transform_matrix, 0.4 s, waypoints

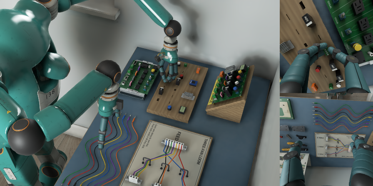R 400 -179 260, 0 0 -100, 0 100 0, 126, tips 0 -75 146, 12 74 147, -12 74 147. L 497 375 36, 1 -19 -98, -80 58 -13, 4, tips 0 12 145, 12 -6 145, -12 -11 147. Base. Camera 691 -1154 1357, -14 72 -68, 97 24 5
right matrix: -1.000 -0.001 -0.002 0.400 -0.001 1.000 0.001 -0.179 0.002 0.001 -1.000 0.260; gripper: 0.126; thumb: 0.000 -0.075 0.146; index: 0.012 0.074 0.147; middle: -0.012 0.074 0.147
left matrix: -0.598 -0.801 0.011 0.497 -0.787 0.585 -0.195 0.375 0.150 -0.125 -0.981 0.036; gripper: 0.004; thumb: 0.000 0.012 0.145; index: 0.012 -0.006 0.145; middle: -0.012 -0.011 0.147
base: 0.000 0.000 0.000

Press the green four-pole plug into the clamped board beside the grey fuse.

right matrix: -1.000 -0.001 -0.001 0.401 -0.001 1.000 0.001 -0.179 0.001 0.001 -1.000 0.261
left matrix: -0.599 -0.801 0.012 0.490 -0.786 0.585 -0.197 0.373 0.151 -0.128 -0.980 0.057; gripper: 0.000; thumb: 0.000 0.005 0.143; index: 0.012 -0.002 0.144; middle: -0.012 -0.003 0.143
